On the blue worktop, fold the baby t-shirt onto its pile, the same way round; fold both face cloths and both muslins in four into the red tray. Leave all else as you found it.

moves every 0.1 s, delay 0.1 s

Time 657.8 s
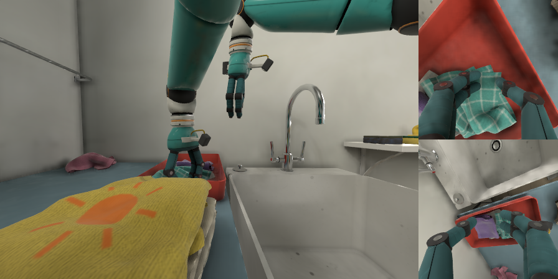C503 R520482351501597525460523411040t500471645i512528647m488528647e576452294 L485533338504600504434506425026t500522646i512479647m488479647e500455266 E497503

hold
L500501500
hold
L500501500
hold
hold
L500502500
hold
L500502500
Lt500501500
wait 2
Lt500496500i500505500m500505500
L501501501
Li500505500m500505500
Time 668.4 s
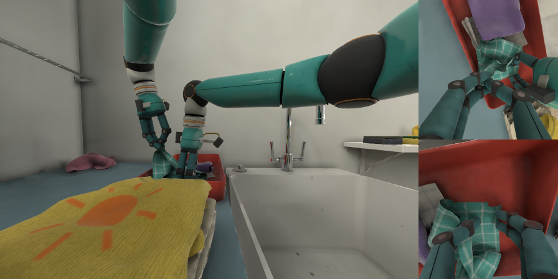C503 R486532342490599501486500401025t500478645i512521647m488520647e553478298 L464509352520597509589486457000t500501643i512496647m488504644e483449278 E497503

hold
R500501500
hold
R500501500
hold
hold
R500502500i500501500
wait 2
R500502502t500504500i500497501m500496500
R500502503t500505500m500495500
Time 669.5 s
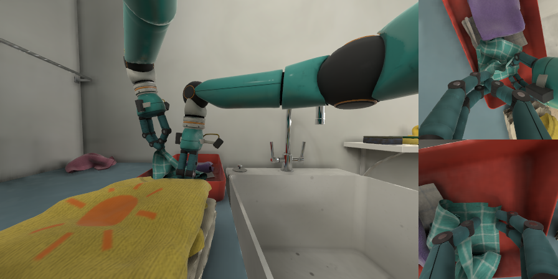C503 R485532342490599501486500401025t500478645i512520646m488520647e553478298 L464509352520597509589486457000t500501643i512496647m488504644e483449278 E497503

R500502503m500495500
R500502503501500500500t500505500i500496500m500495500
R501502504t500505500i500495500m500495500
R501502504t500505500m500495500
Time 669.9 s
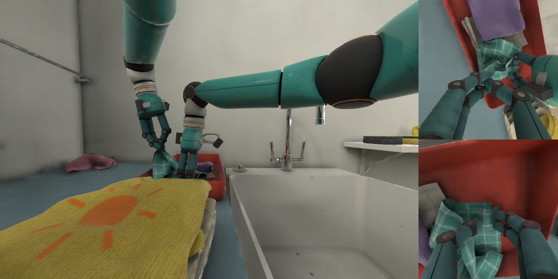C503 R485532343490599501486500401014t500484645i512517646m488515647e552478298 L464509352520597509589486457000t500501643i512496647m488504644e483449278 E497503

R500502504t500505500i500496501m500495500
R500501503t500505500i500496501m500495500
R501501503t500505500m500495500
Rt500505500i500495500m500494500
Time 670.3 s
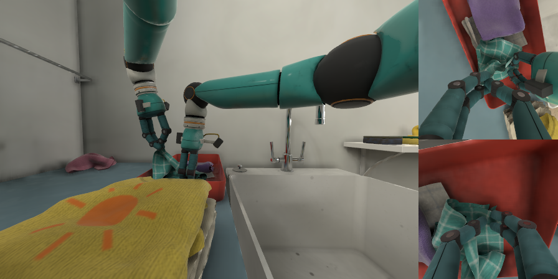C503 R486532344490599502486500401002t500491646i512511647m488509647e551478298 L464509352520597509589486457000t500501643i512496647m488504644e483449278 E497503

Rt500505500i500495500m500494500
R500502501t500505500i500495500m500494500
Rt500506500i500495500m500494499
Ri500495500
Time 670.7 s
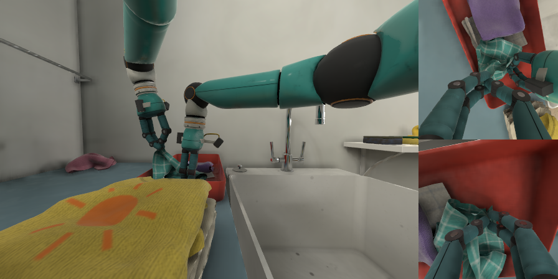C503 R486532345490599502486500401000t500494646i512508647m488505648e551478298 L464509352520597509589486457000t500501643i512496647m488504644e483449278 E497503

Rt500502499i500494500
Rt500509496i500493497m500493497
Rt500520488i500485492m500484492
Rt500530481i500477487m500477487
Rt500532478i500475486m500476485
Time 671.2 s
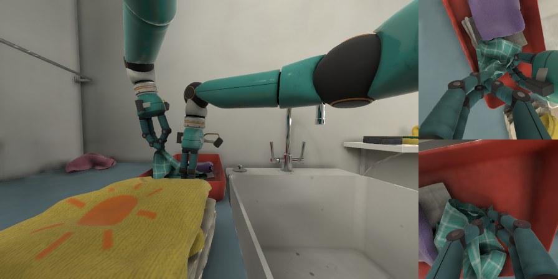C503 R486532345490599502486501401000t500495646i512507647m488501647e551478298 L464509352520597509589486457000t500501643i512496647m488504644e483449278 E497503

Rm500480487
Rt500529480m500483489
hold
Rt500528481
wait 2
R500499500
R500496501
